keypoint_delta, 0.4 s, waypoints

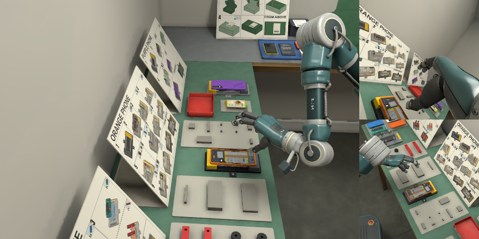R 185 661 819, -53 66 53, -47 -75 47, 84, tips 15 -3 124, 24 96 126, 6 96 125, -10 40 66, -21 39 59. Base. Camera 833, -1 59 81, 100 2 0

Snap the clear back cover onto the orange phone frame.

done
